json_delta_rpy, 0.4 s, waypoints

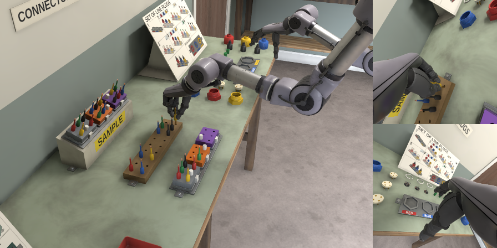R 514 -233 142, 23 0 -97, 97 -10 23, 96, tips 15 -12 123, 26 105 124, 5 106 125, -16 106 122, -40 102 103. L 592 280 63, 6 20 -98, -96 29 0, 2, tips 15 -38 124, 21 -54 126, 5 -56 125, -11 -40 60, -27 -38 55. Base. Camera -78 1185 786, 47 -68 -56, -82 -57 0

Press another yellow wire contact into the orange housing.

{"right": {"position": {"x": 0.0, "y": 0.2, "z": 0.5}, "rotation": {"roll": 0.3, "pitch": 0.2, "yaw": 0.0}}, "left": {"position": {"x": -22.8, "y": 32.9, "z": 40.0}, "grip": 0.00, "thumb": {"thumb_x": 4.5, "thumb_y": -32.7, "thumb_z": -16.9}, "index": {"index_x": -2.0, "index_y": 19.6, "index_z": -9.0}, "middle": {"middle_x": 0.0, "middle_y": 17.1, "middle_z": -9.2}, "ring": {"ring_x": 0.0, "ring_y": -1.2, "ring_z": -4.1}, "little": {"little_x": -0.1, "little_y": -1.2, "little_z": -2.5}}, "base": {"forward": 0.0, "left": -0.1, "turn_left": 0.0}}
